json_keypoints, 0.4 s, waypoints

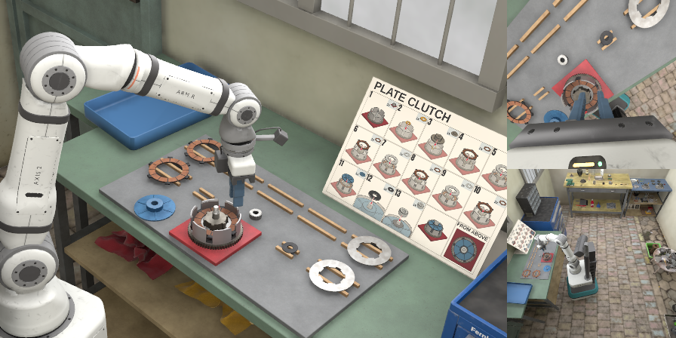R 407 -271 140, 1 0 -100, -73 -68 0, 21. Base. Camera -766 -903 1176, 72 37 -59, 48 -87 5
{"arm": {"points": [405.7, -270.7, 260.4, 421.8, -257.2, 140.5, 391.5, -285.4, 140.4]}, "base": [0.0, 0.0, 0.000]}

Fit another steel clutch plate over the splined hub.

{"arm": {"points": [411.4, -419.0, 246.8, 429.0, -408.3, 126.8, 394.0, -430.5, 126.9]}, "base": [-0.2, 0.0, 0.000]}
